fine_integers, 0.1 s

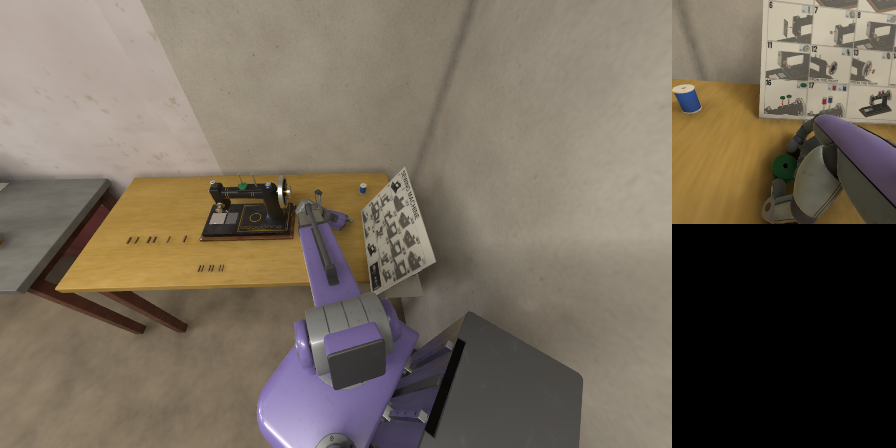R 384 -483 798, 16 -51 -85, -95 -30 -1, 20, tips 17 21 105, 17 75 105, 6 36 86, -8 32 78, -18 32 70. Base. Head -55 52. Camera -2 109 1670, 35 -50 -79, -82 -58 0
38412,-48319,79810,22073,-16295,6437,1963,1660,2102,10490,1722,7540,10474,582,3590,8618,-842,3156,7812,-1821,3207,7027,0,0,0,-9581,9085

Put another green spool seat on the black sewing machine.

38495,-48328,79666,22081,-16335,6470,1246,1710,2559,10435,1706,6908,10537,576,3610,8646,-823,3148,7742,-1781,3260,7019,-4,0,2,-9576,9085
